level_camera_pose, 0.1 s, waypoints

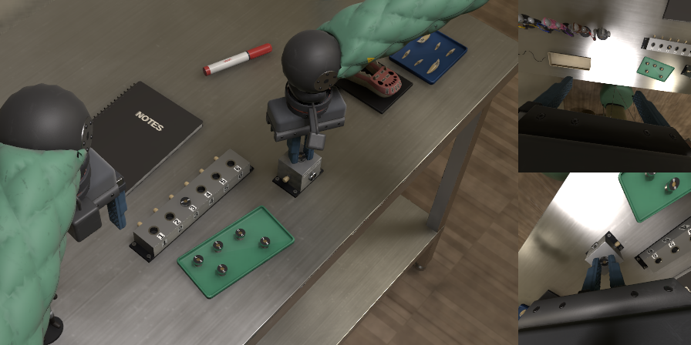R 106 1083 849, -1 100 0, -95 -1 -32, 15. L -178 841 515, 0 100 0, 72 0 70, 110. Camera 1147, 3 80 60, 100 -4 0
R526771462499600500405499468015 L456710379500600500572500570110

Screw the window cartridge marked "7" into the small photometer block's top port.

R527771462500600500401500515000
